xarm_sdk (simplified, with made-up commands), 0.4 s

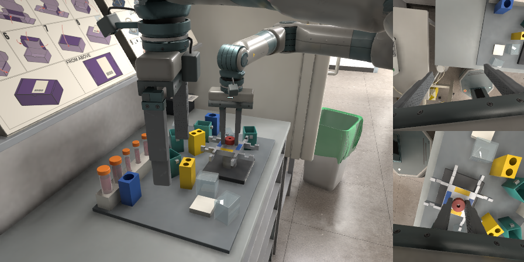R 568 -238 1019, 0 0 -100, 100 -5 0, 31. L 635 204 1231, 0 0 -100, 0 -100 0, 128. Base. Camera 523 620 1484, 15 -88 -45, -99 -16 -2
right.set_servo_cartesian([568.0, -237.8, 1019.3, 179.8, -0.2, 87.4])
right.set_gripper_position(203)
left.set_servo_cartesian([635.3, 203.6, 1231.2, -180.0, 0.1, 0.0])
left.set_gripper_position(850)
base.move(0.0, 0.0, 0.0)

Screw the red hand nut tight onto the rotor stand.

right.set_servo_cartesian([567.8, -237.9, 1021.3, 179.9, -0.2, 87.4])
right.set_gripper_position(296)
left.set_servo_cartesian([635.1, 203.6, 1230.9, -180.0, 0.1, 0.0])
